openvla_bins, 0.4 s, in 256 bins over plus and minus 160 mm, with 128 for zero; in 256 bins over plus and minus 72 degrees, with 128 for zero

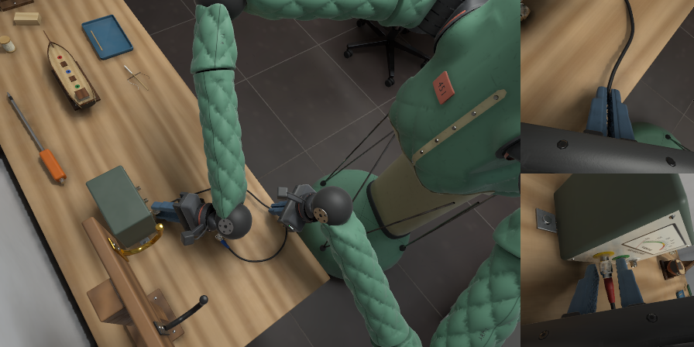R -258 94 878, -94 -8 34, -17 -74 -65, 23. L 39 96 919, -57 12 82, 46 -77 43, 4. Camera 897, 12 -43 -90

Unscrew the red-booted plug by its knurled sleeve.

128 128 128 101 144 117 53 128 129 128 128 128 128 0
